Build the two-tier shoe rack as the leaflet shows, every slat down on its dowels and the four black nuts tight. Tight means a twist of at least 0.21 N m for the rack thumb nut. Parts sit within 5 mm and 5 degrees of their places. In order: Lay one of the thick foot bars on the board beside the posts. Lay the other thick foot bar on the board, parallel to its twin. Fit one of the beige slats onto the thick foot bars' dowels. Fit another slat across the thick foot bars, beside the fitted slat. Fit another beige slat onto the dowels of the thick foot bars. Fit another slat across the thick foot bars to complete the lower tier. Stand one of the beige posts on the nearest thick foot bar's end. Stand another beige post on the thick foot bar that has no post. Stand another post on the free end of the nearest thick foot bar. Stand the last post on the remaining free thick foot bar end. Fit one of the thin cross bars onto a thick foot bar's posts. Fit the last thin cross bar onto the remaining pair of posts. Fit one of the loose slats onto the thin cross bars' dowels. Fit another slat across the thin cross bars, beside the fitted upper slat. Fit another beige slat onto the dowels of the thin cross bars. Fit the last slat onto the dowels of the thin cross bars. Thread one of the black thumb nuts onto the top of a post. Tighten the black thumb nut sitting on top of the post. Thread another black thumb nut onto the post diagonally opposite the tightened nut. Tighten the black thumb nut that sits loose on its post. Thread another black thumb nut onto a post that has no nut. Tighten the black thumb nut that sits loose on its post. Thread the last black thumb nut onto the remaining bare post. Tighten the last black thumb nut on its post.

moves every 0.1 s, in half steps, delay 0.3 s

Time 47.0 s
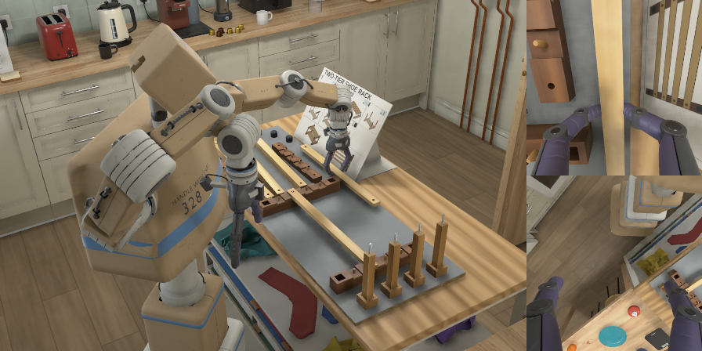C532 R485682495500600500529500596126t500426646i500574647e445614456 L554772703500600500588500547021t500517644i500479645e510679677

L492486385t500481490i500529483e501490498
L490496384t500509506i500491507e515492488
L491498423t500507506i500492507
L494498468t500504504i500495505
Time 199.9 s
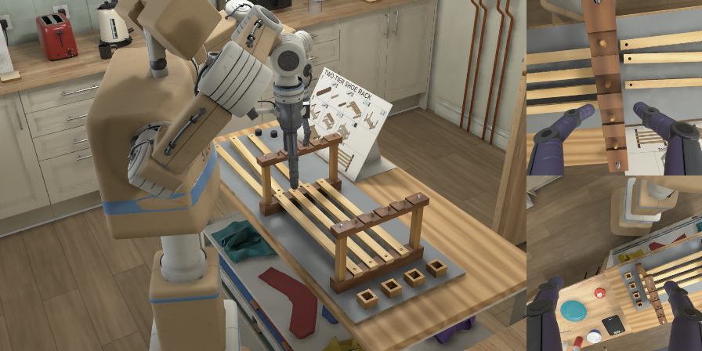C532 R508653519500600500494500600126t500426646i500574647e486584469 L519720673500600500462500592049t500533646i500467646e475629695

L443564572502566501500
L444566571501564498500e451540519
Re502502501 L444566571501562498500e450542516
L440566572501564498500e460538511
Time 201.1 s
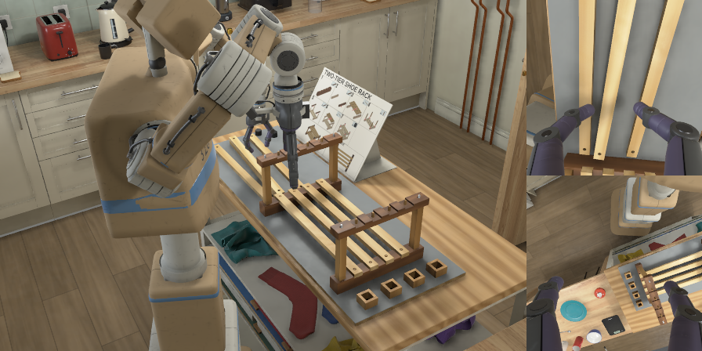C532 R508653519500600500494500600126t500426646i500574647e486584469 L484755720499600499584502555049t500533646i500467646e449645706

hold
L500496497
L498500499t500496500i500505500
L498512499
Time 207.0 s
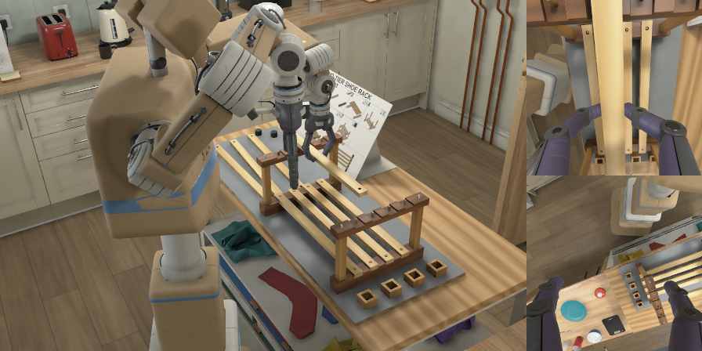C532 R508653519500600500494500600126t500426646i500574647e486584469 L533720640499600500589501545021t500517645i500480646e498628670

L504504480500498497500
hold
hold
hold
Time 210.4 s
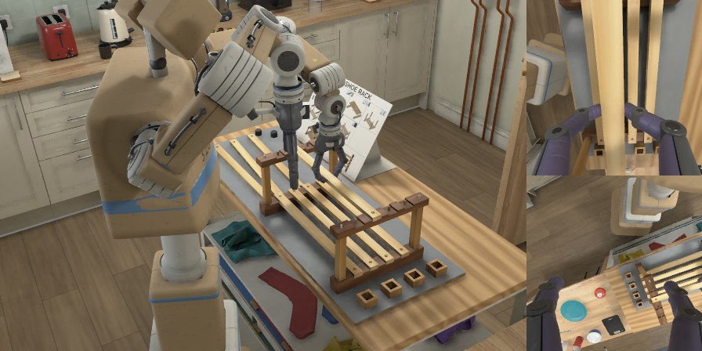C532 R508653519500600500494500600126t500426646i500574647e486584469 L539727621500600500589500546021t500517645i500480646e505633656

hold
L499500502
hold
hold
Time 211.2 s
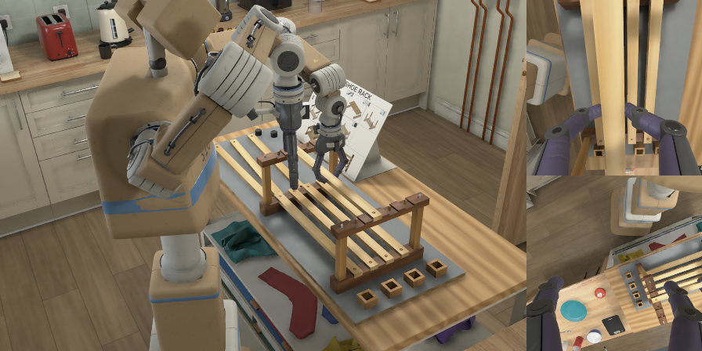C532 R508653518500600500494500600126t500426646i500574647e486584469 L539727621500600500589500546020t500518645i500480645e505633655

L497496500
hold
hold
hold
hold
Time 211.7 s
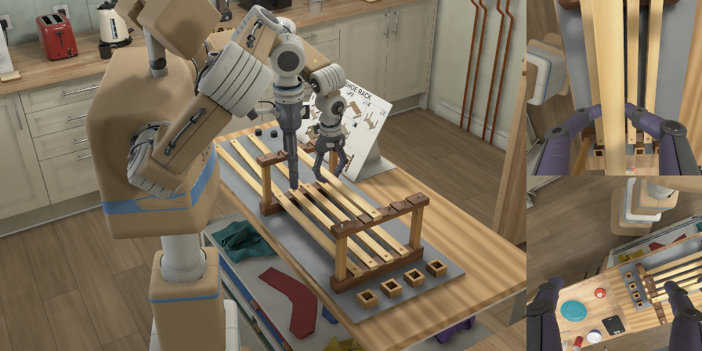C532 R508653519500600500494500600126t500426646i500574647e486584469 L539727621500600500589500546020t500518645i500480645e505633655

Lt500483493i500528487
Lt500498499i500503499
Lt500502500i500498500
L497498500t500503500i500496500
Lt500507500i500494500
Lt500508500i500494500
Lt500506501i500495501
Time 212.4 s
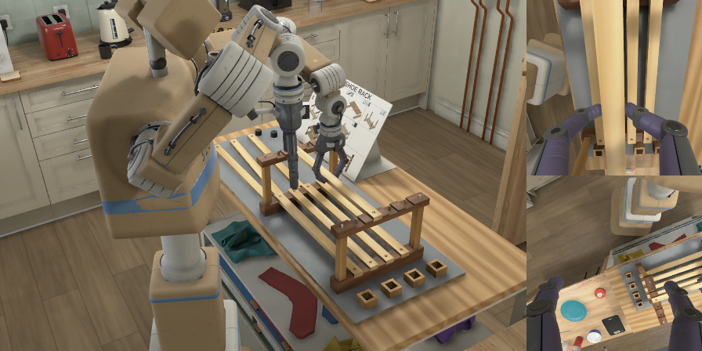C532 R508653519500600500494500600126t500426646i500574647e486584469 L539727621500600500589500546024t500520645i500478646e505633655

Li500498501
L494492501
L496480502
L487468513
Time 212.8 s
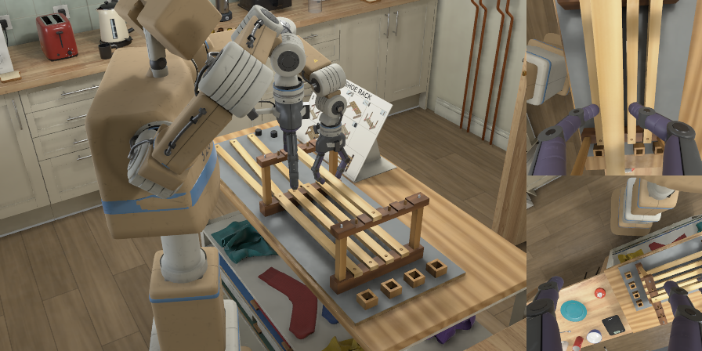C532 R508653519500600500494500600126t500426646i500574647e486584469 L540727621500600500589500546038t500527645i500472646e505633655

L469460537
L451466563
L438480581
L430494590
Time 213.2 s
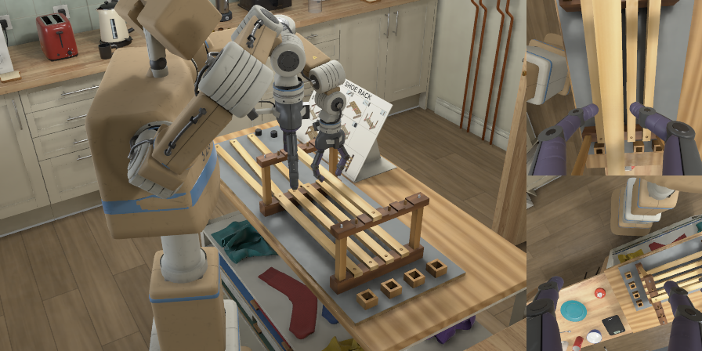C532 R508653518500600500494500600126t500426646i500574647e486584469 L539724622501600500589500546040t500528646i500472647e504631657

L429498592500498503500
L430498590
L430498590e429496573
L430498590e420500571
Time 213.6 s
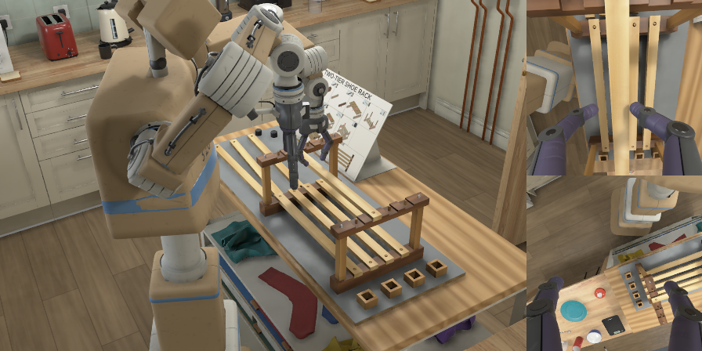C532 R508653519500600500494500600126t500426646i500574647e486584469 L527720637501600500589499546040t500528646i500472647e495628675

L430498588
L430506588
L431520586
L437536580
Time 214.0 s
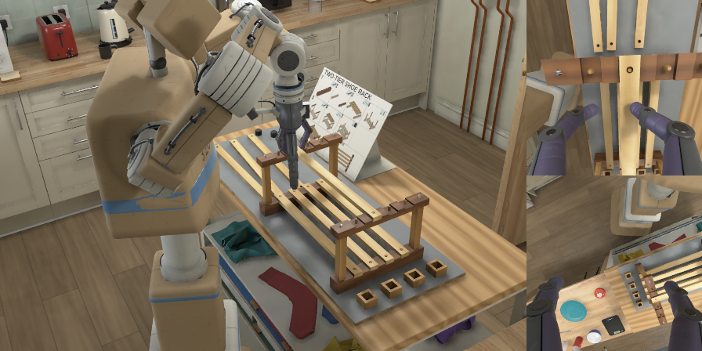C532 R508653519500600500494500600126t500426646i500574647e486584469 L513720657500600500588500547040t500528646i500472647e479628692

L439552577
L442562574
L445564569
L443564572
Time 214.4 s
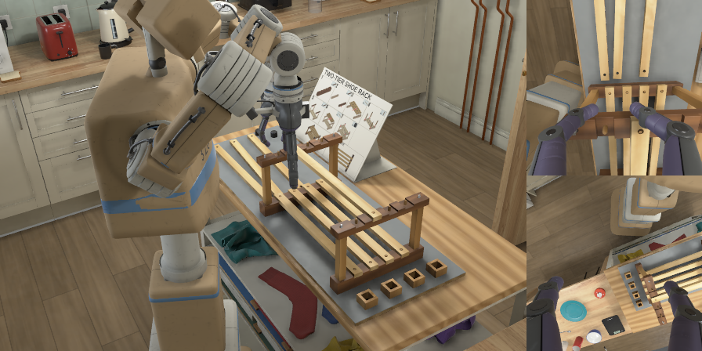C532 R508653519500600500494500600126t500426646i500574647e486584469 L499724675500600499588500547040t500528646i500472647e460634703

L443564572
L441564571
L444564571
L445562569
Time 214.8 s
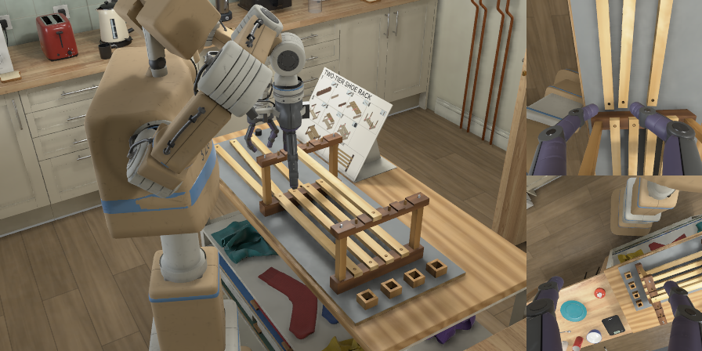C532 R508653519500600500494500600126t500426646i500574647e486584469 L488739691499600499588501547040t500528646i500472647e445640707

L444562571
L451554563
L460542548
L474524528
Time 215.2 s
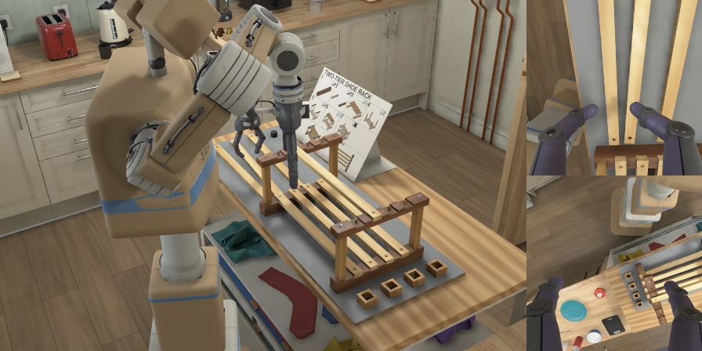C532 R508653519500600500494500600126t500426646i500574647e486584469 L476753706499600500588501547040t500528646i500472647e439643707

L488508511
hold
hold
hold
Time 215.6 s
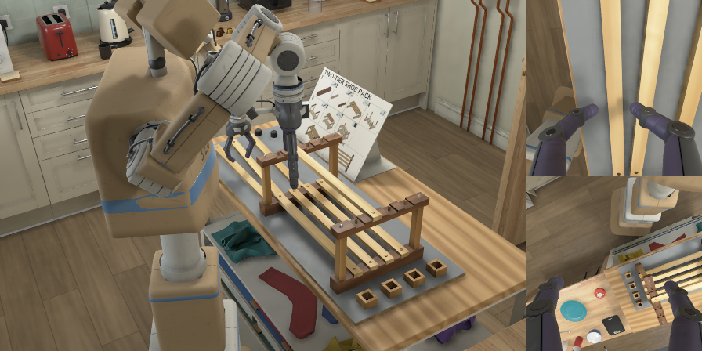C532 R508653519500600500494500600126t500426646i500574647e486584469 L468763717499600500588501547040t500528646i500472647e440645707

hold
hold
L499496494
L501496493
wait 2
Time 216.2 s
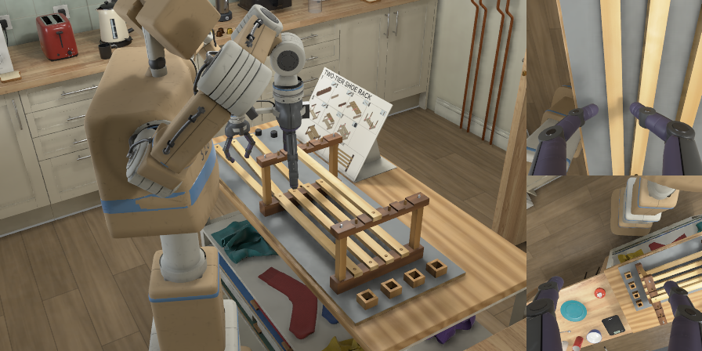C532 R508653519500600500494500600126t500426646i500574647e486584469 L468763718500600500588500547040t500528646i500472647e440645707

hold
L497512497
L497530497
L497548497e536534491
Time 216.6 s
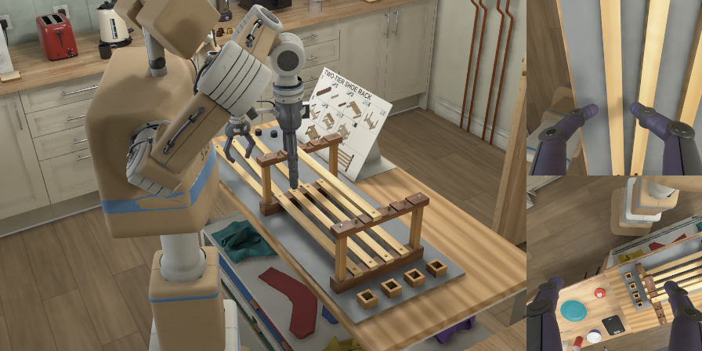C532 R508653519500600500494500600126t500426646i500574647e486584469 L468763717500600500588500547040t500528646i500472647e440645707

L498556499e536546488
L497548497e526542488
L500532497
L497514497
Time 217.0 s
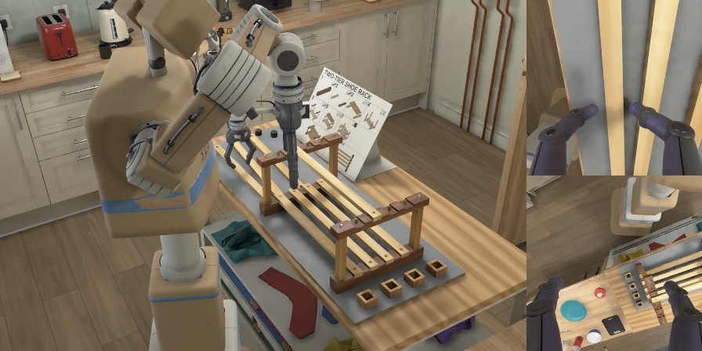C532 R508653519500600500494500600126t500426646i500574647e486584469 L468771717499600500588501547040t500528646i500472647e445649706

hold
hold
hold
Lt500495500i500505500
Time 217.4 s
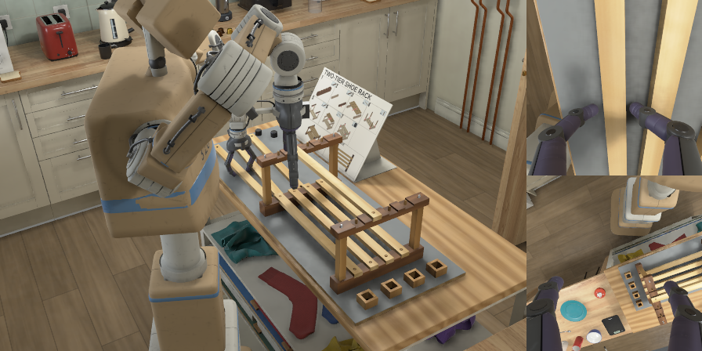C532 R508653519500600500494500600126t500426646i500574647e486584468 L468777717500600500588500547039t500528646i500472647e449655704

hold
Lt500494500
Lt500494500i500505500
Lt500494500i500505500
Lt500494500i500505500
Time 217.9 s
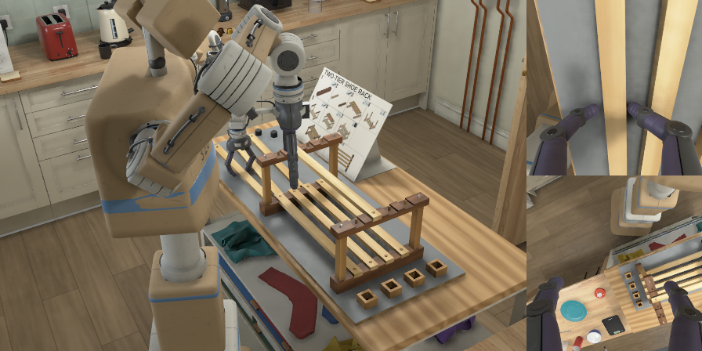C532 R508653519500600500494500600126t500426646i500574647e486584469 L468777717500600500588500547034t500525646i500474647e449655704

Lt500493499i500505500
Lt500493499i500501500
Lt500493497i500509497
Lt500481492i500527488
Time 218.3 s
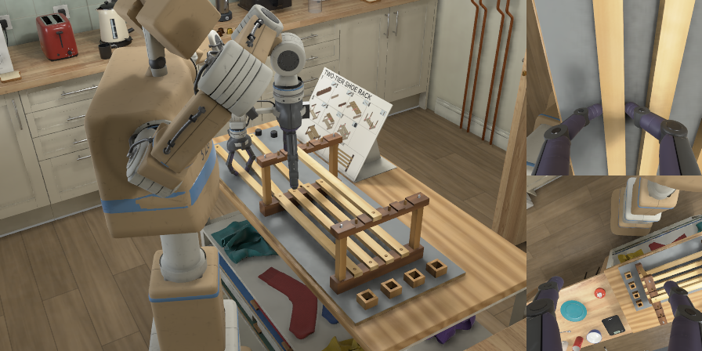C532 R508653519500600500494500600126t500426646i500574647e486584469 L468777717500600500588500547026t500521647i500478647e449655704

Lt500470484i500542475
Lt500467481i500546470
Li500545471
L497486497t500468482
L500470500
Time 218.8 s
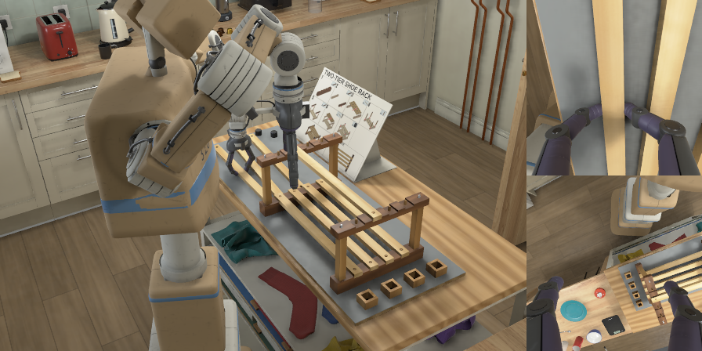C532 R508653519500600500494500600126t500426646i500574647e486584469 L468777717500600500588500547021t500518646i500480646e449655704

L509448508t500469483i500546471
L520430517
L534416531
L545414540
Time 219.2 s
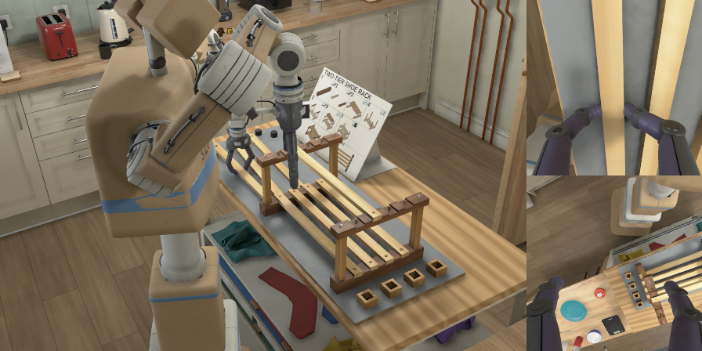C532 R508653519500600500494500600126t500426646i500574647e486584469 L468775717500600500588500547020t500517645i500480646e448653705

L551410545
L551412545
L548412545
L550410544
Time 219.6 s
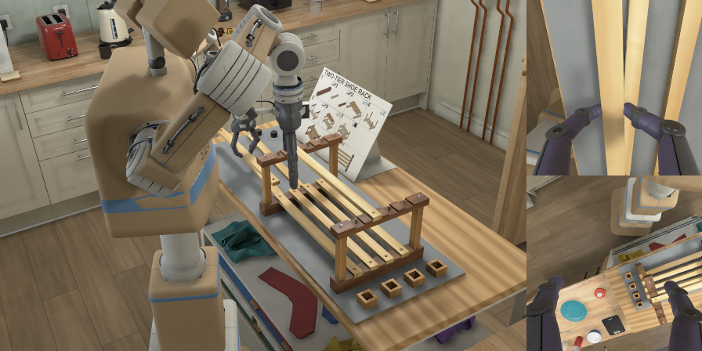C532 R508653519500600500494500600126t500426646i500574647e486584469 L475760724500600500588500547020t500517645i500480646e443646707

L550406536
L549408522
L545410490
L541416454
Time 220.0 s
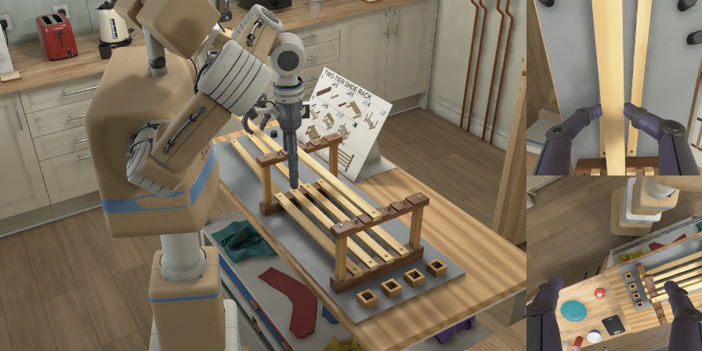C532 R508653519500600500494500600126t500426646i500574647e486584469 L485741734500600500588500547020t500517645i500480646e447643707

L541438425
L544466409e514482496
L549484400e528480492
L550494399e537480489
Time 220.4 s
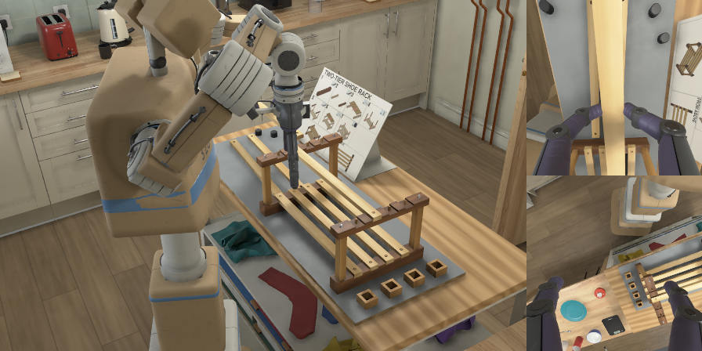C532 R509653519500600500494500600126t500426646i500574647e486584468 L495724733500600500588500547020t500517645i500480646e452638706

L551496397
L550496399
L546496400e560484474
L546496400
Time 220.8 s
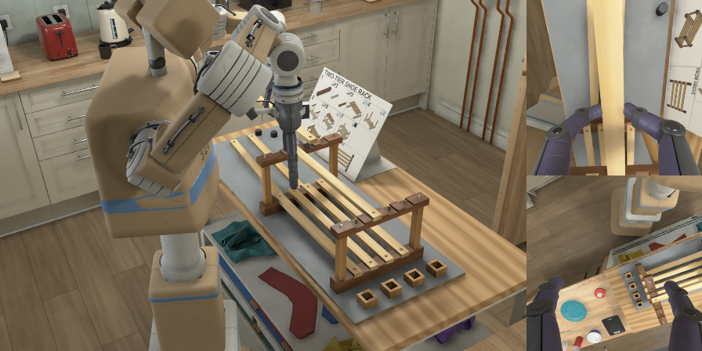C532 R508653519500600500494500600126t500426646i500574647e486584469 L505720714500600501588500547020t500517645i500480646e456635705

L547496399
L549498400e571490458
L549496400e572482451
L550494399e572486445
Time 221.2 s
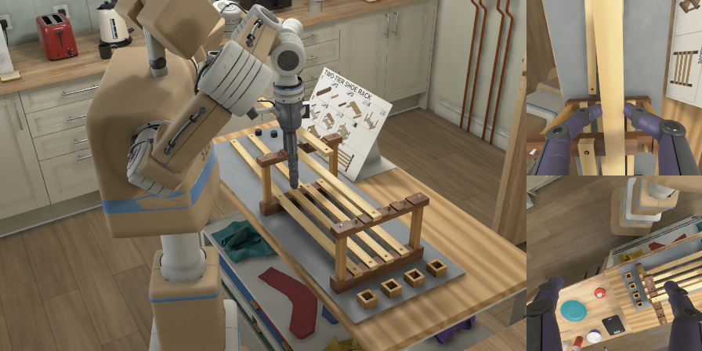C532 R508653519500600500494500600126t500426646i500574647e486584469 L516719693500600501588500547020t500517645i500480646e467632700

L550494399e571496439
L548496402e566500435
L549496400e564502429
L546496400e560506425
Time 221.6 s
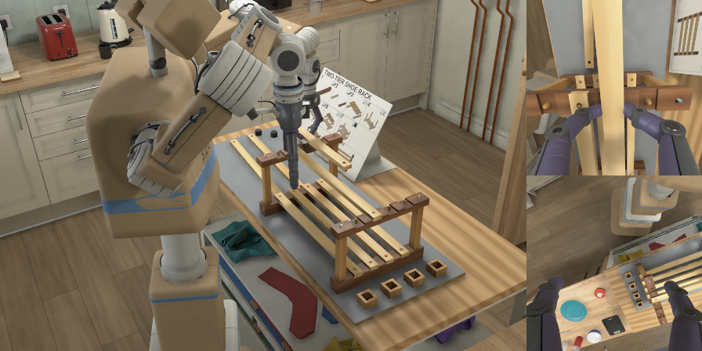C532 R508653519500600500494500600126t500426646i500574647e486584469 L527719672500600500588500547020t500517645i500480646e482629690

L549496400e557502415
L548498402
L546496403
L540498414500502497500
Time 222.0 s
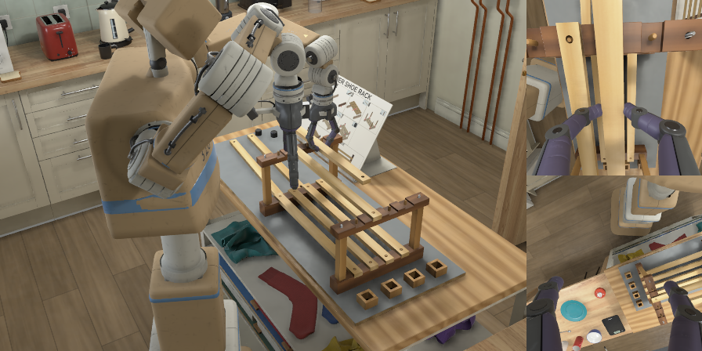C532 R508653519500600500494500600126t500426646i500574647e486584469 L538719652499600500588500547020t500517645i500480646e495629676

L529504436
L518508460
L508504481
hold
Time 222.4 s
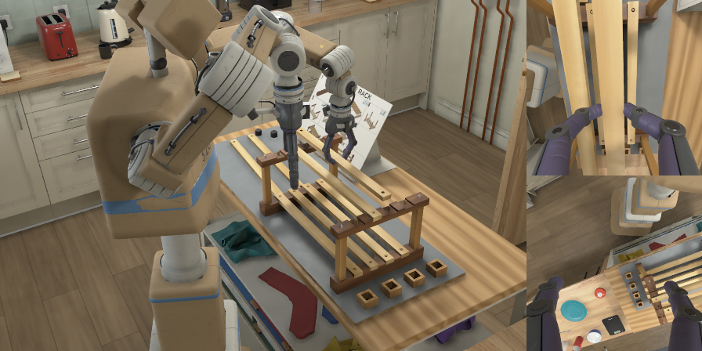C532 R509653518500600500494500600126t500426646i500574647e486584469 L548720632499600500588500547020t500517645i500480646e504630657

hold
hold
hold
hold
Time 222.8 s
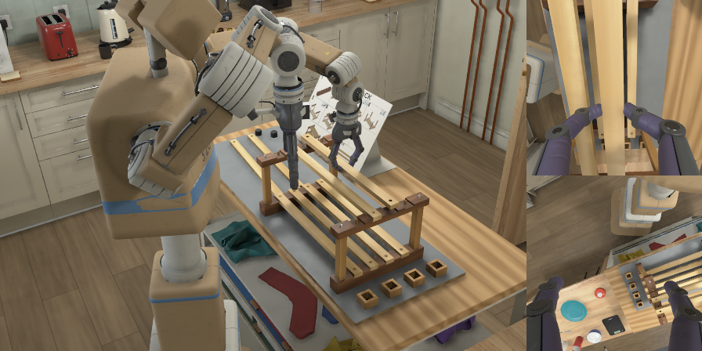C532 R508653518500600500494500600126t500426646i500574647e486584469 L551721626500600500589500546020t500517645i500480646e506632650

L493498502
hold
hold
L496496502
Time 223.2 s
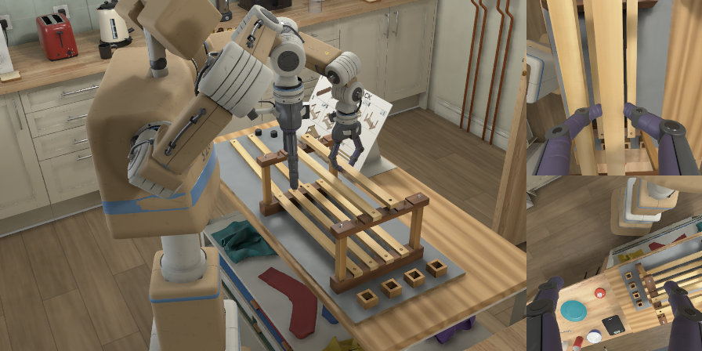C532 R508653518500600500494500600126t500426646i500574647e486584469 L551721626500600500589500546020t500517645i500480646e506632651

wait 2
L497498500
L497502503
L497504503
L496506502
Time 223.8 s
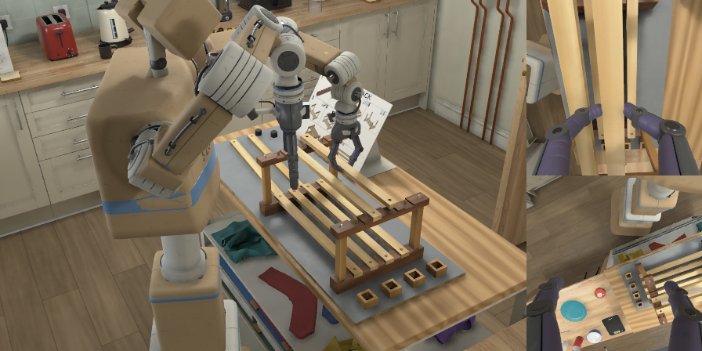C532 R508653519500600500494500600126t500426646i500574647e486584469 L551721627500600500589500546020t500517645i500480646e506632651

L497506500
L497504500
L496504499t500470484i500546470
L494504501
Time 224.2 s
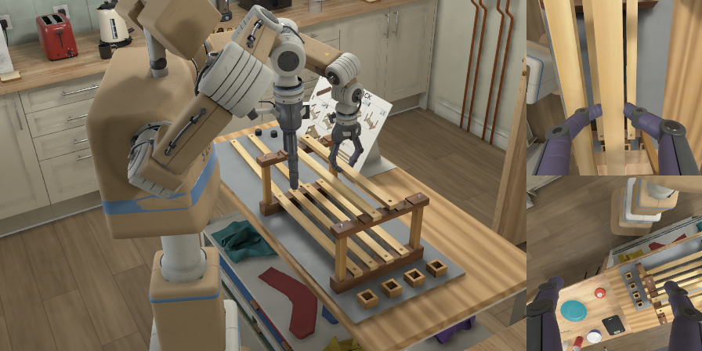C532 R508653519500600500494500600126t500426646i500574647e486584469 L551722627500600500589500546020t500517645i500480646e506633651

L499504502
L502502504
L500500503
L494498501
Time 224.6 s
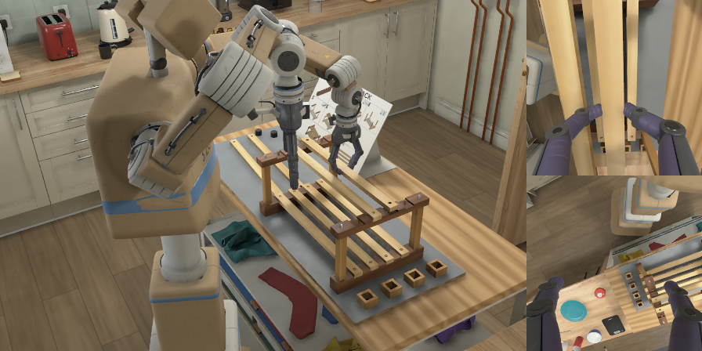C532 R508653519500600500494500600126t500426646i500574647e486584469 L551724627500600500589500546020t500518645i500480646e506634651

L490498497
L487498494
L490498497
L496500502
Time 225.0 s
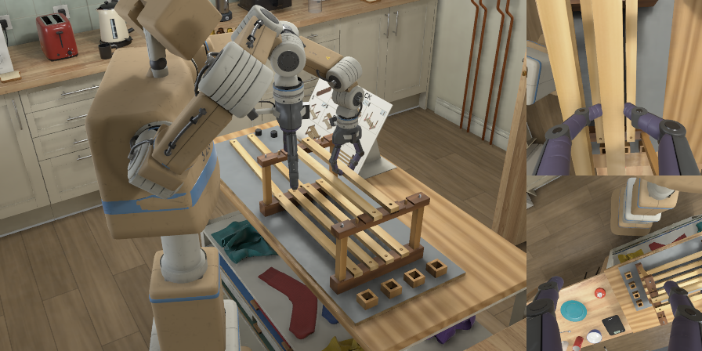C532 R508653518500600500494500600126t500426646i500574647e486584469 L552725627500600500589500546020t500518645i500480646e507635650

L502500504
L505500504
L502500501
L496500499500500500500
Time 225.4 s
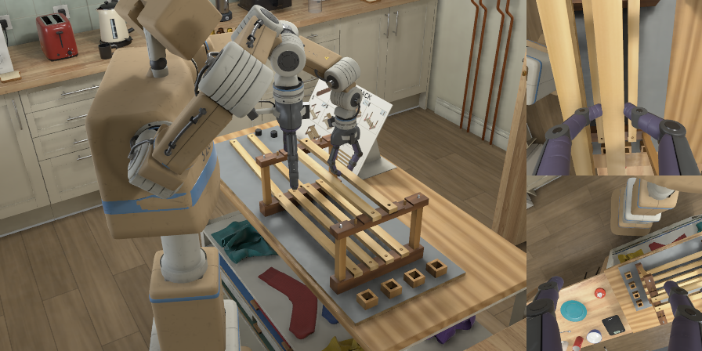C532 R508653519500600500494500600126t500426646i500574647e486584469 L551725627500600500589500546020t500518645i500480646e506635651

L493502499
L493502499
hold
L494500501
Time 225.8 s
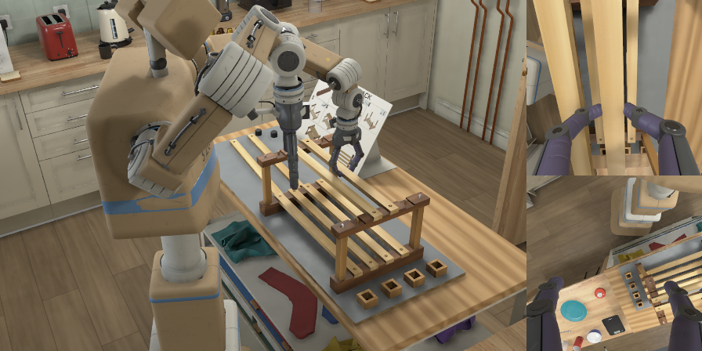C532 R508653518500600500494500600126t500426646i500574647e486584469 L551726627500600500589500546020t500518645i500480646e507635650

hold
hold
L497496500
hold
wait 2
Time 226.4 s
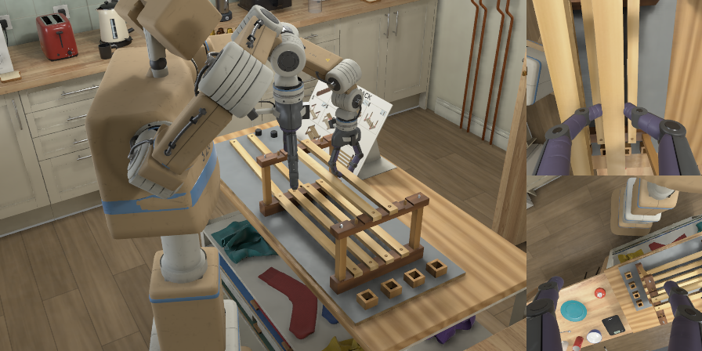C532 R508653518500600500494500600126t500426646i500574647e486584469 L551727627500600500589500546020t500518645i500480646e507636650

Lt500481492i500531485
Lt500497499i500506499
Lt500502500i500499500
Lt500503500i500496500
Lt500508500i500493500
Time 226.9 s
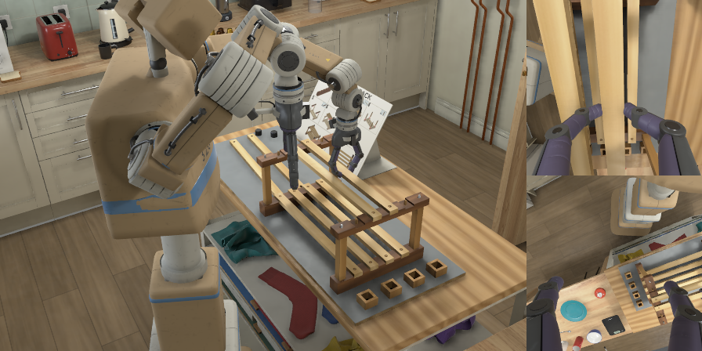C532 R508653519500600500494500600126t500426646i500574647e486584469 L551727627500600500589500546021t500518645i500480646e507635650

Lt500509500i500492500
L494498501t500506500i500495500
hold
L494494501
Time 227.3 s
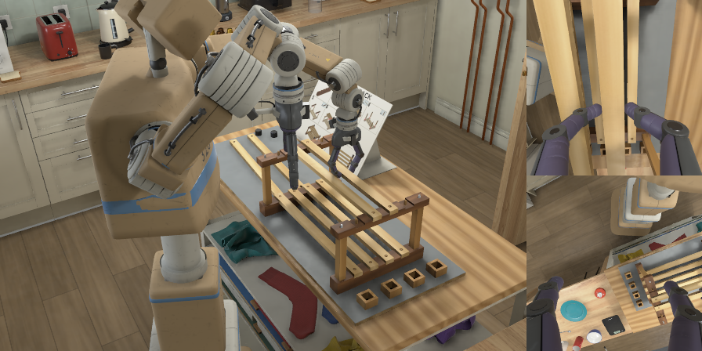C532 R508653518500600500494500600126t500426646i500574647e486584469 L551726627500600500589500546029t500522646i500476646e507635650

L493482502
L487470513i500499501
L469464537
L449470564
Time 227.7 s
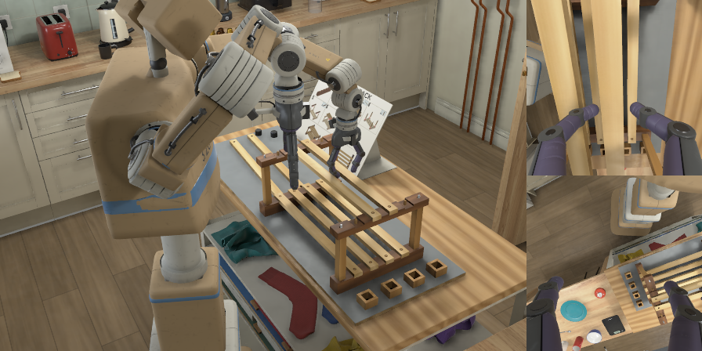C532 R508653519500600500494500600126t500426646i500574647e486584469 L551726627500600500589500546039t500528646i500472646e507635651

L438482584500502500500i500501500e460480592
L431494593e453478588
L429498592500502503500e448484582
L429498592e441492581
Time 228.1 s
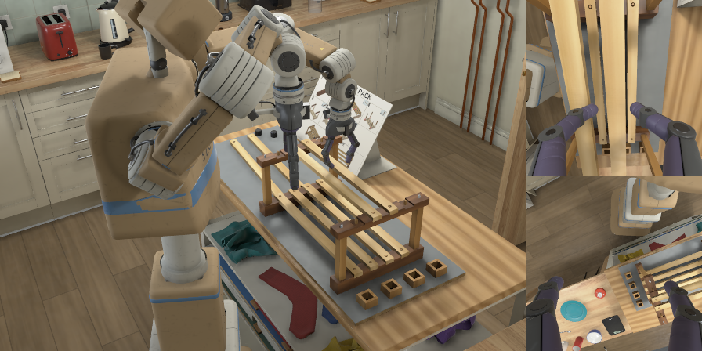C532 R508653518500600500494500600126t500426646i500574647e486584469 L546720634501600500589499546040t500528646i500471647e503631661

L432498589499502502500
L430498590
L430498590
L432504589502502501500
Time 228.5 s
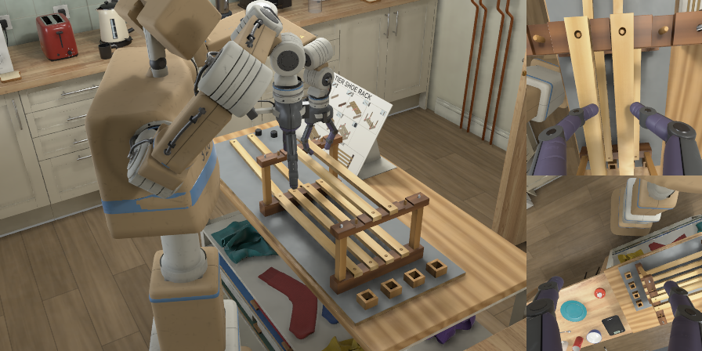C532 R508653519500600500494500600126t500426646i500574647e486584469 L534720651501600500589499545040t500528646i500472647e491627680

L434520586
L439536580502502501500
L443550575500502500500
L444560571500502500500
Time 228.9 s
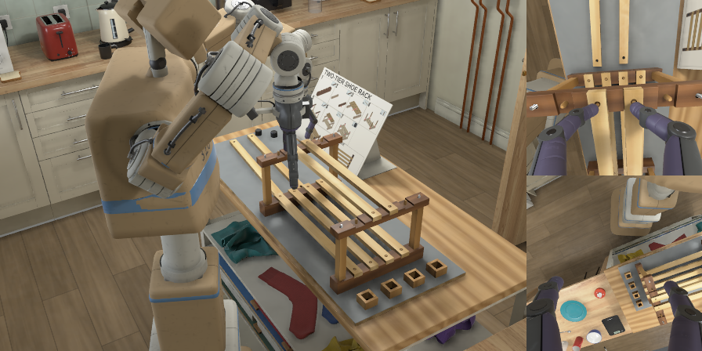C532 R508653519500600500494500600126t500426646i500574647e486584469 L518721673500600500590500544040t500528646i500472647e474629696

Re502500504 L444564571e449540520
L444562571503502500500e453538513
L444562571
L443564572501502498500
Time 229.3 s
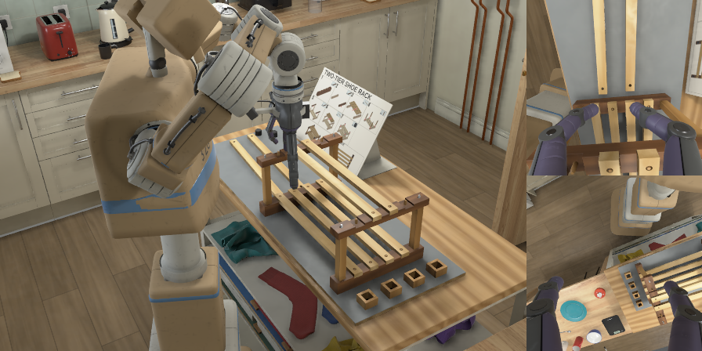C532 R508653519500600500494500600126t500426646i500574647e486584469 L506731690500600499590501543040t500528646i500472647e461635703

L444562571
L444562571
L446562572
L452554564501502498500e500532497
